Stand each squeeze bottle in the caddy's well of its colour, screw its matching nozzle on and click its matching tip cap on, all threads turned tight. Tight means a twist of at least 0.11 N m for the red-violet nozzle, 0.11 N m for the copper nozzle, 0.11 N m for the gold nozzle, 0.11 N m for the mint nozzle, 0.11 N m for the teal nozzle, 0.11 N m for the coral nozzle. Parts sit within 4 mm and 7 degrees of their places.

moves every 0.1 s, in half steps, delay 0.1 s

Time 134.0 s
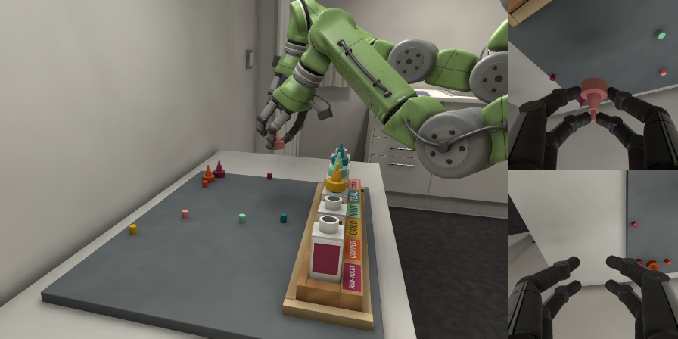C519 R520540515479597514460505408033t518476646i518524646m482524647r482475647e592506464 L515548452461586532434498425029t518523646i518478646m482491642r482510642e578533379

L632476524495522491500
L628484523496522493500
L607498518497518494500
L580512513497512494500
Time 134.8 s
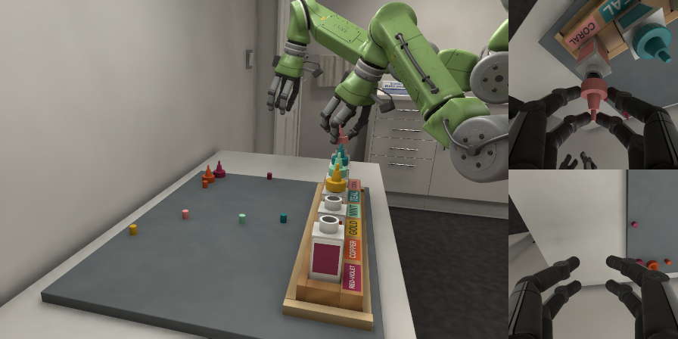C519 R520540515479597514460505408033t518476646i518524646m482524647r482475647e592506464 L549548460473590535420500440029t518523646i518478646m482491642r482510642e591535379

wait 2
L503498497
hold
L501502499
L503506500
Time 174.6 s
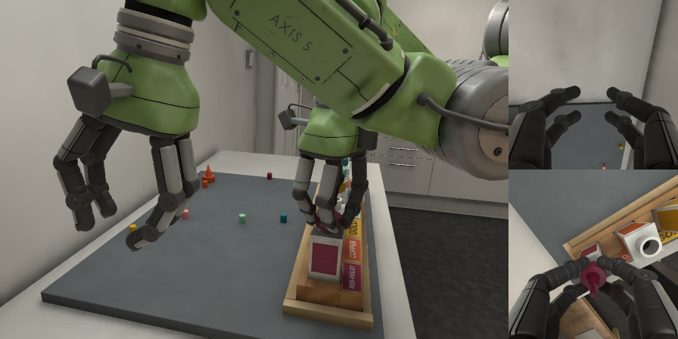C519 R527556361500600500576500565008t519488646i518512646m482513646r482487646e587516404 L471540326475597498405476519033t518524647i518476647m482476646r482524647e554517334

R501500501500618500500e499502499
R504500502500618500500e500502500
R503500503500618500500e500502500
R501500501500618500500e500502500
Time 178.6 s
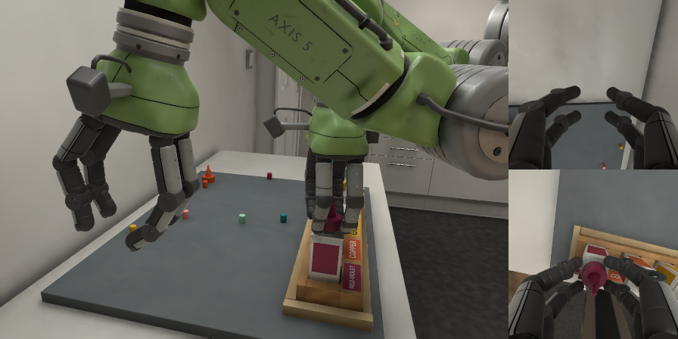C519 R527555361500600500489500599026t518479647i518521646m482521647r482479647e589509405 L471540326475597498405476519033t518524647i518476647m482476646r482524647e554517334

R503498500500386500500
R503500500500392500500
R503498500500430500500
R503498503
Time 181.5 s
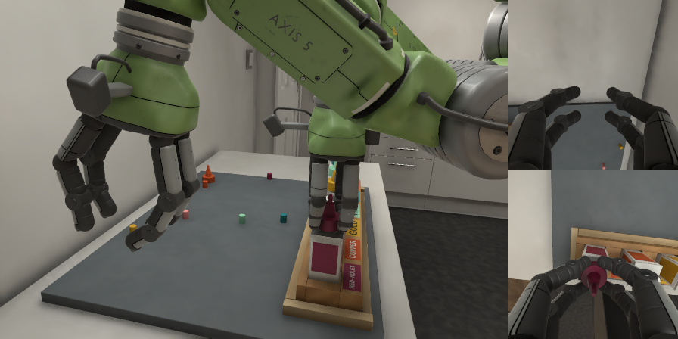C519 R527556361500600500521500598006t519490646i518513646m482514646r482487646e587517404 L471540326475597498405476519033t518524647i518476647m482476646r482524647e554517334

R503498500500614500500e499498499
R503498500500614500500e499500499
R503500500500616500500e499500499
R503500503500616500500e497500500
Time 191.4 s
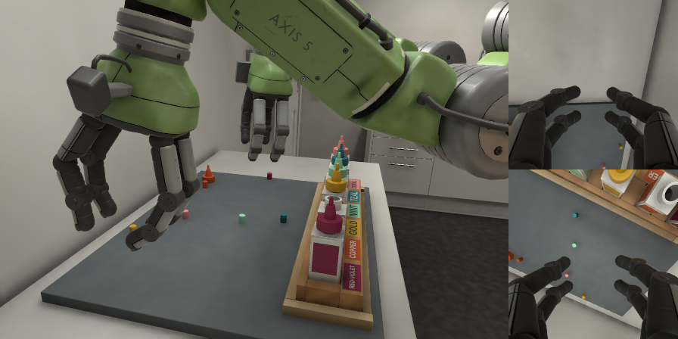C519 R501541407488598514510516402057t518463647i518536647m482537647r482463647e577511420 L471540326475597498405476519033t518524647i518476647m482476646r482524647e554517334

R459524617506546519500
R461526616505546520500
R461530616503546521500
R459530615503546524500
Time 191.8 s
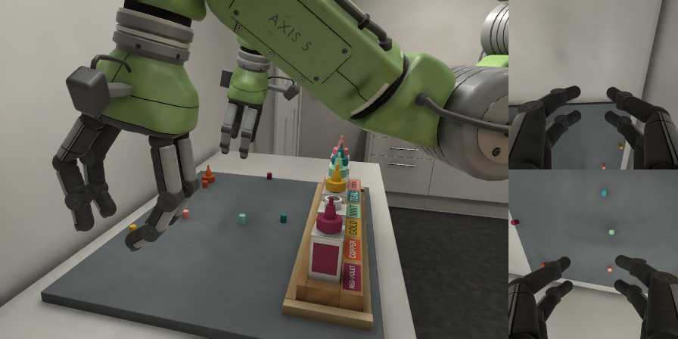C519 R491547432482595523475518405057t518463647i518536647m482537647r482463647e572520428 L471540326475597498405476519033t518524647i518476647m482476646r482524647e554517334

R461534613503544524500e484536539
R461536613502544526500
R461540613500544527500
R461542613499540525500
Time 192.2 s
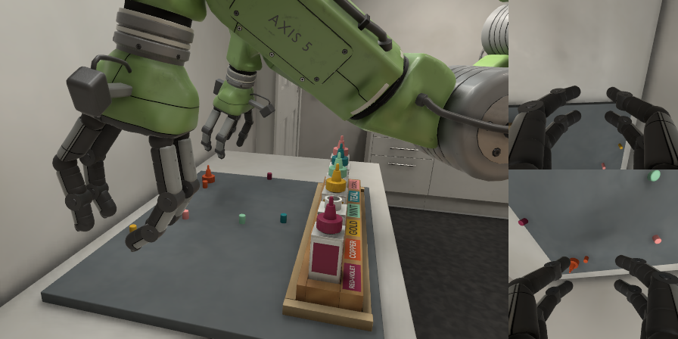C519 R482554456475591532443512419057t518463647i518536647m482537647r482463647e569527437 L471540326475597498405476519033t518524647i518476647m482476646r482524647e554517334

R461546610499534523500
R464546599499526520500
R469546581501520516500
R477540557501512510500
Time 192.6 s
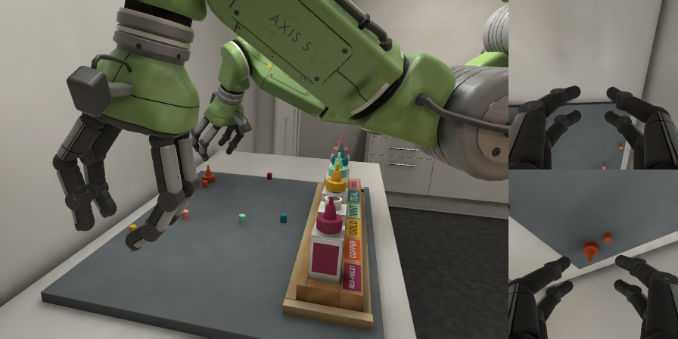C519 R474564478470588537424502435057t518463647i518537647m482537647r482463647e566531445 L471540326475597498405476519033t518524647i518476647m482476646r482524647e554517334

R486532532500504506500
R494518511
R500506503
hold
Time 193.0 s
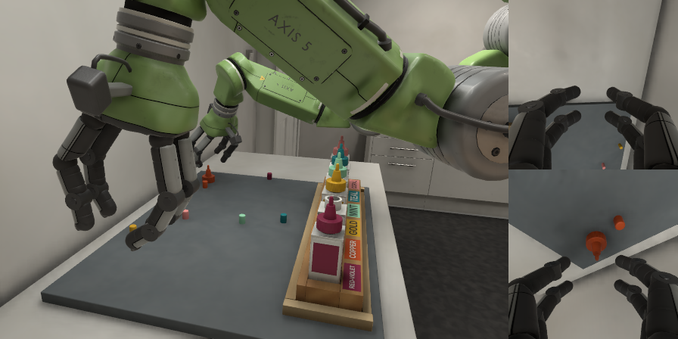C519 R471570484469587539422500438057t518463647i518537647m482537647r482463647e565532447 L471540326475597498405476519033t518524647i518476647m482476646r482524647e554517334

hold
hold
hold
R496518501496500496500t500503500i500497500m500497500r500503500
R491538505490500493500t500508500i500491500m500492500r500509500
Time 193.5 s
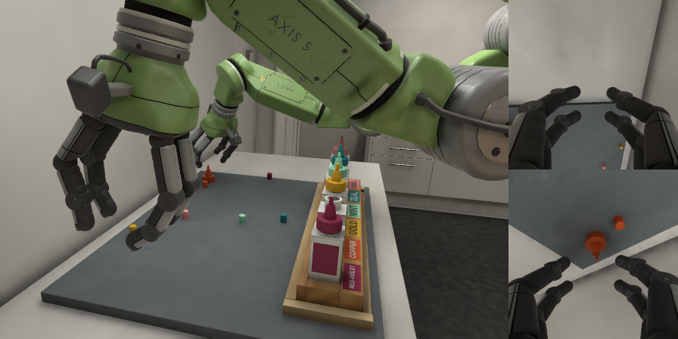C519 R470572484470588538422500437056t518464647i518536647m482536647r482463647e564532448 L471540326475597498405476519033t518524647i518476647m482476646r482524647e554517334

R490548507490500493500t500512500i500488500m500488500r500512500
R494546505493498496500t500512500i500488500m500488500r500513500
R497532503t500502499i500497499m500498499r500503499
R501514501t500505499i500492498m500492498r500508498
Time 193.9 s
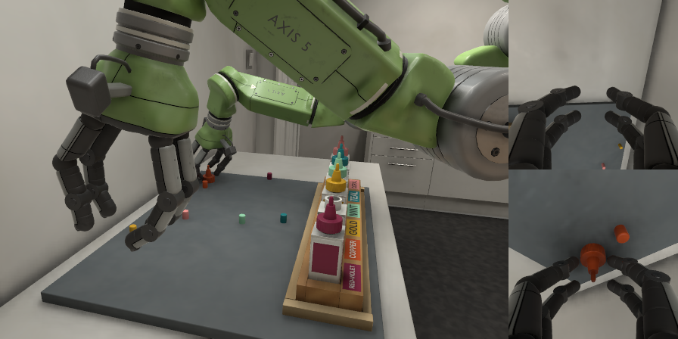C519 R468581485473591533422500437033t518476647i518525647m482525647r482476647e561530450 L471540326475597498405476519033t518524647i518476647m482476646r482524647e554517334

Rt500504500i500496500m500496500r500504500
Rt500503500i500496500m500496500r500504500
Rt500505499i500492498m500494499r500506499
Rt500508497i500486495m500490496r500511496
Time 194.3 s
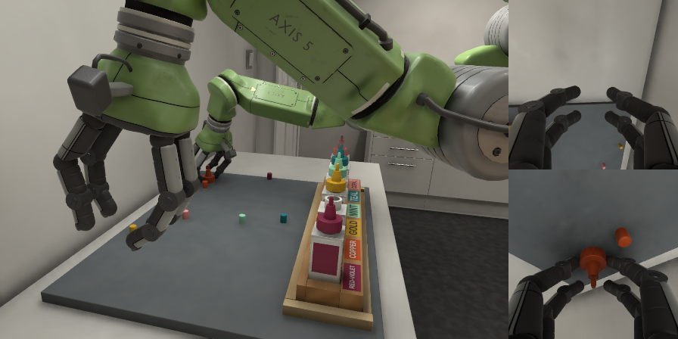C519 R468581485473590533422500437030t518477647i518523647m482521646r482479646e561530450 L471540326475597498405476519033t518524647i518476647m482476646r482524647e554517334

Rm500491497
Rt500511497i500486496m500492498r500509497
hold
R503490500r500502500e496482501 L503490500e499486501
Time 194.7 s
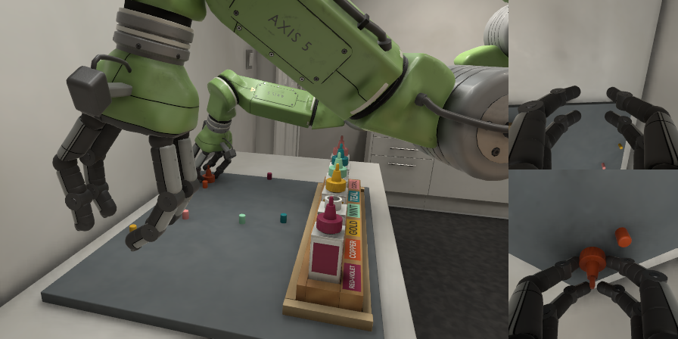C519 R468581485473590533422500437028t518478646i518522646m482511643r482491642e561530450 L471540326475597498405476519033t518524647i518476647m482476646r482524647e554517334

R503474500t500509497m500499500e496466501 L503474500e499472501
R503456500t500507498i500488497m500502501r500497501e496454501 L504458502e497458500
R506448500t500506499i500491498m500505502r500495502e497450500 L504448502e496452501
R504440502t500505499i500492498m500506502r500494502e496446501 L504438502e494444500
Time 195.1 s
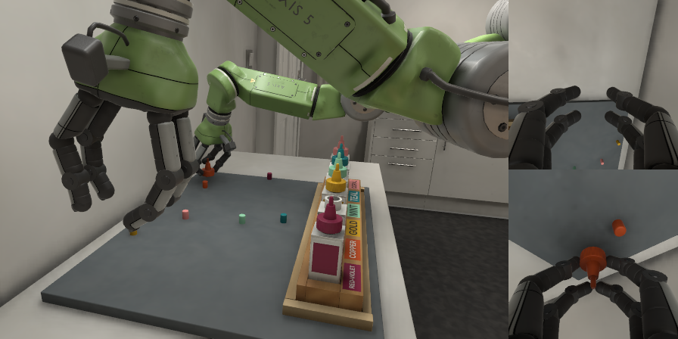C519 R468574485473590533422500437029t518478647i518522646m482511643r482490643e561522450 L471533326475597498405476519033t518524647i518476647m482476646r482524647e554509334

R504444502t500504499i500493499m500506502r500495502e496446501 L503444500e494448500
R503450500i500494498m500505501r500496501e496448501 L503452500e496452501
R503456500t500503499i500495499m500504501r500496501e496450501 L503454500e496456501
R503458500e496452501 L503456500e496458501
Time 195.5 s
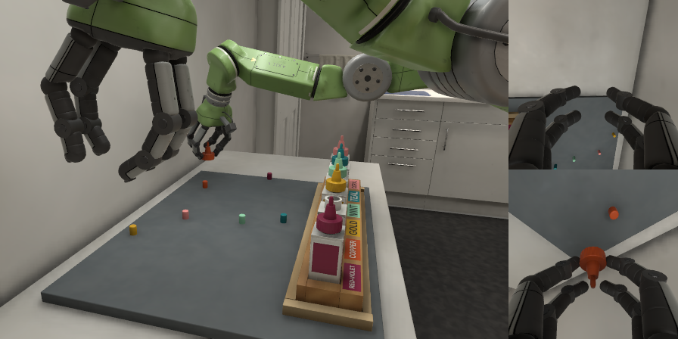C519 R468563486473590533422500437029t518477647i518523647m482517645r482484645e561512450 L471522326476597498405476519033t518524647i518476647m482476646r482524647e554498334

R503466500t500505498i500492498m500499500r500501500e497456500 L503466500e497466500
Rt500508497i500489496m500494498r500506498e497472500 Le499482501
Rt500509497i500487496m500493498r500507498
Rt500510497i500486496m500493498r500507498
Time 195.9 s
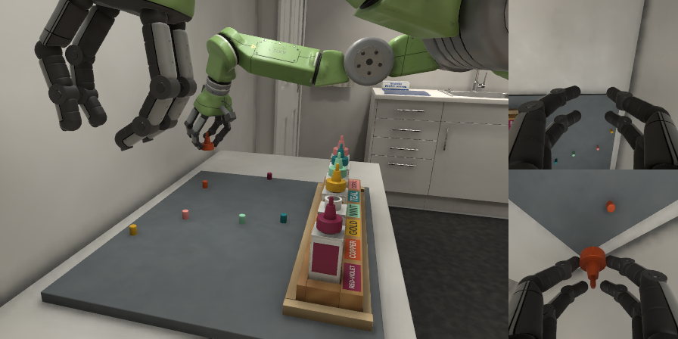C519 R468559485473590533422500437028t518478647i518522646m482514644r482487644e561507450 L471518326475597498405476519033t518524647i518476647m482476646r482524647e554494334

Rt500509497m500496499r500503499 L501496501
Ri500488497m500499500
R504494502t500507498i500491498m500503501r500497501
R506484500t500505498i500492498m500505501r500495501
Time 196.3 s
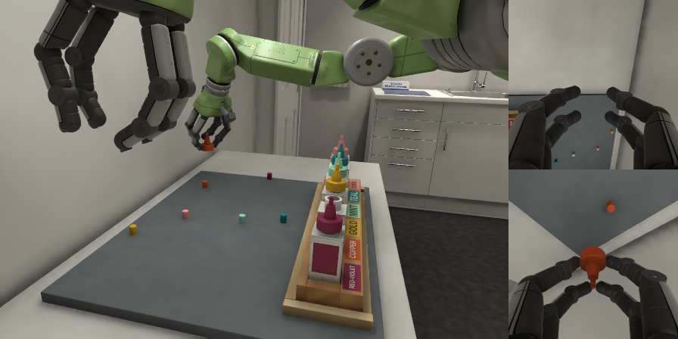C519 R468559486473590533422500437028t518478646i518522647m482511643r482491643e561507450 L471518326475597498405476519033t518524647i518476647m482476646r482524647e554494334

R506472497t500504499i500493498m500506501r500494502
R515464478500494497500i500494498
R528460454500486494500t500507498i500490497m500499500r500501500
R545462425500474489500t500510497i500486496m500494498r500506498
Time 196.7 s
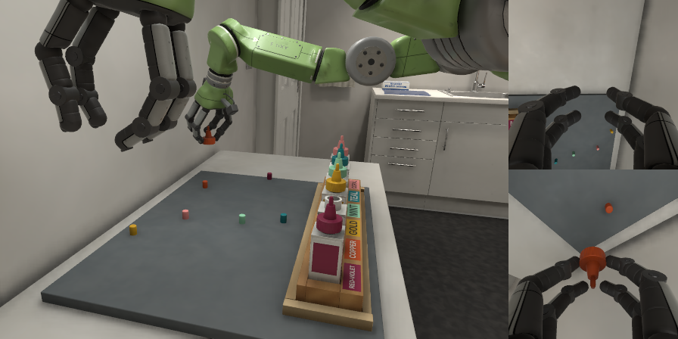C519 R470554483473591532424501435029t518477647i518522647m482516645r482485645e562506449 L471518326475597498405476519033t518524647i518476647m482476646r482524647e554494334

R557464403499464484500m500493498
R565472390499454482500t500511497i500485495m500494498r500506498
R566478386498446480500t500510497i500487496m500499500r500502500
R568482385498442480500t500508498i500489497m500502501r500498501
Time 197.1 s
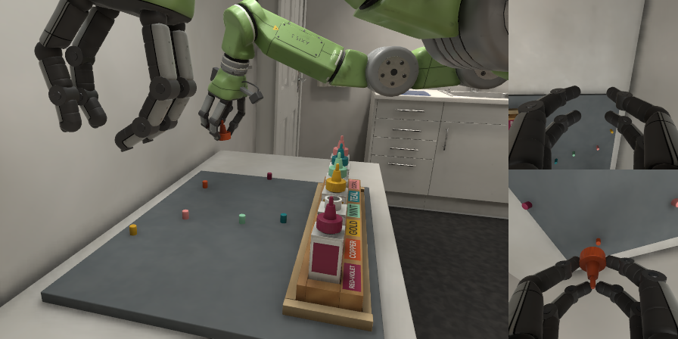C519 R483547459475594523450508414028t518478647i518522646m482510643r482492643e572512440 L471518326475597498405476519033t518524647i518476647m482476646r482524647e554494334

R568484385496440481500t500506498i500491498m500505502r500495502
R568486385495440483500t500505499i500493498m500506502r500494502
R568488385496440484500t500504499i500494499m500506502r500494502
R568490385495440486500i500495499m500505501r500495501
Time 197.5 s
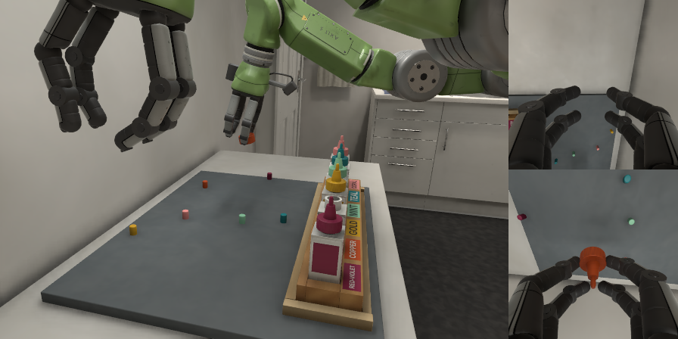C519 R495544438477597513486510401029t518477647i518522647m482514645r482487645e580512434 L471518326476597498405476519033t518524647i518476647m482476646r482524647e554494334

R566492383495438488500
R568494382493438490500i500494498m500501500r500499500
R569496384493438493500t500507498i500490497m500497499r500503499
R569498384492438494500t500508497i500488496m500494498r500506498
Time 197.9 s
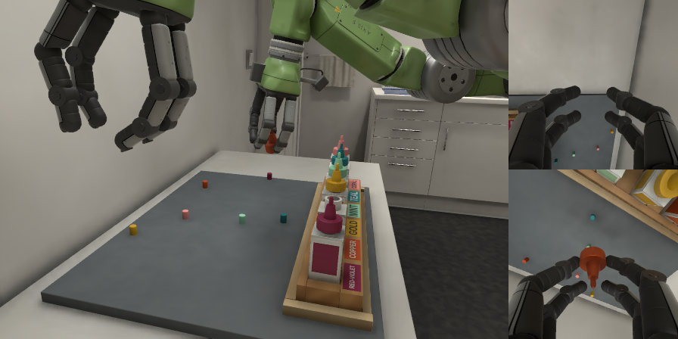C519 R508542413481598501530507405029t518477647i518523647m482518645r482483645e588512428 L471518326476597498405476519033t518524647i518476647m482476646r482524647e554494334

R568500385492438497500t500509497i500487496m500494498r500506498e533498474
R566504386493442498500i500488497e532502476
R565510390493448501500t500508498i500489497m500499500r500501500e528508477
R557518409494460500500e523514481
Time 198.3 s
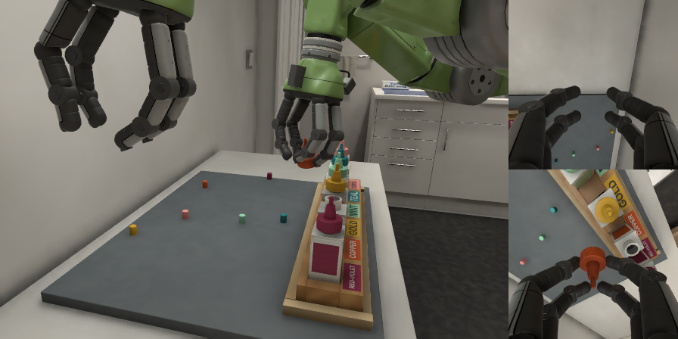C519 R522543389485598489566502425028t518478647i518522647m482512643r482489644e596512423 L471518326476597498405476519033t518524647i518476647m482476646r482524647e554494334

R542524431494472500500t500506498i500491497m500502501r500498501
R525526460494484500500t500505499i500492498m500503501r500497501
R510526485t500504499i500494498m500505501r500496501
R504516499m500504501r500496501
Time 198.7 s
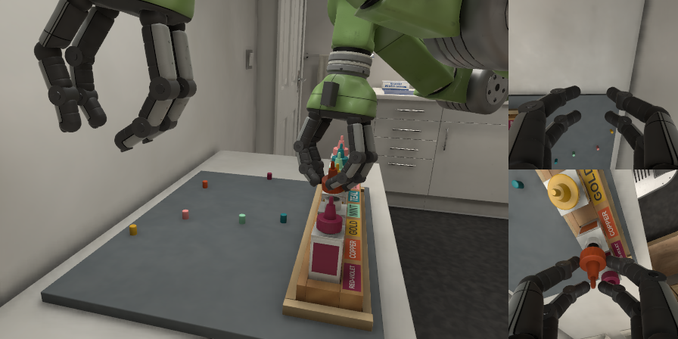C519 R529548376487598484579500438029t518477647i518522647m482514644r482487644e600516419 L471518326475597498405476519033t518524647i518476647m482476646r482524647e554494334

R504506502500500500500m500503501
Rt500506498i500492498m500499500r500500501
Rt500508498i500489497m500496499r500503499
R503500503m500495499r500505499
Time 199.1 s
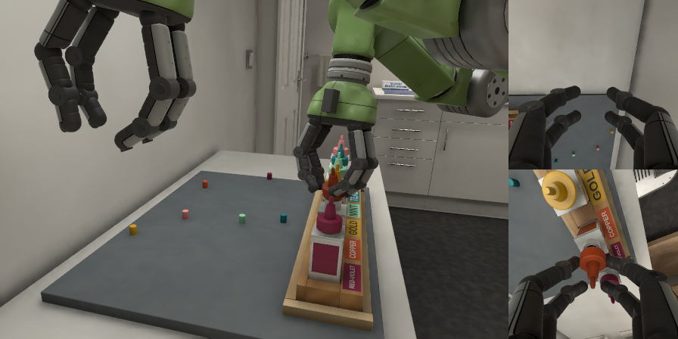C519 R529550376487598484579500438029t518477647i518523647m482517645r482485645e601517420 L471518326475597498405476519033t518524647i518476647m482476646r482524647e554494334

R501502504m500497499r500503499
R501504504499500501500t500506498i500491498m500501500r500500499
R503506503t500505499i500493499m500503501r500497501
R503506503t500504499i500494499m500504501r500496501
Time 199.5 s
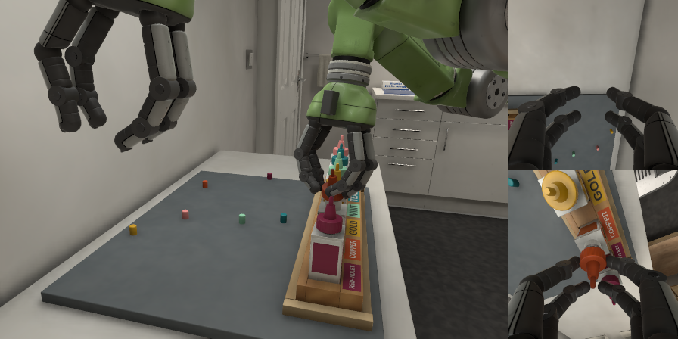C519 R529550376486598483579500438029t518478647i518523647m482514644r482488644e601518420 L471518326475597498405476519033t518524647i518476647m482476646r482524647e554494334

R504504504t500503499i500495499m500504501r500496502
R505502506499500501500m500504501r500496501
R508502506493500507500t500503499i500496499
R507502507483500514500t500504499i500495498m500501500r500499500
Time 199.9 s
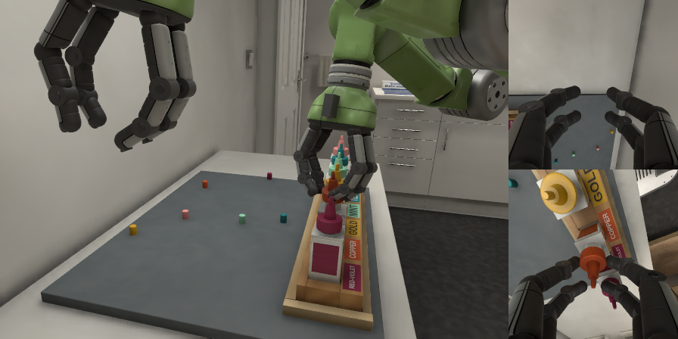C519 R529551377486597482579500438030t518477647i518523647m482518645r482483646e602519421 L471518326475597498405476519033t518524647i518476647m482476646r482524647e554494334

R508506509477500519500t500506498i500491497m500497499r500503499
R508508509477500519500t500507498i500489497m500495499r500505499
R507506504484500512500t500508498i500488497m500494499r500506498
R504502502m500495499
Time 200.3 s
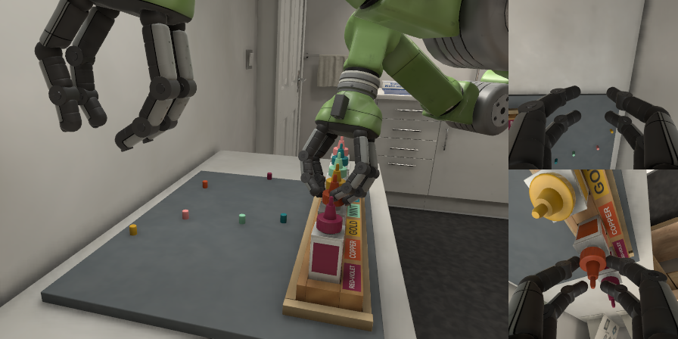C519 R530553378474591468579501438029t518478647i518522647m482516645r482485645e610527426 L471518326475597498405476519033t518524647i518476647m482476646r482524647e554494334

Ri500490497m500499499r500501499
Rt500506498i500492498m500502500r500498501
Rt500504498i500494498m500505501r500496501
Rt500504499i500495499m500505502r500495502
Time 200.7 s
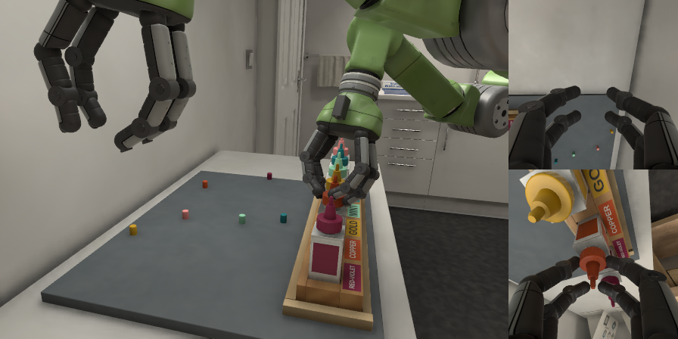C519 R530553377473591467579501438029t518477647i518522647m482515644r482486645e611528427 L471518326475597498405476519033t518524647i518476647m482476646r482524647e554494334

Rt500502499i500497499m500501500r500499500
R503500503500498500500t500501500i500499500m500497499r500502499
R501500501500496500500t500499500i500501500m500497499r500502499
Rt500499500i500501500m500500499r500500499
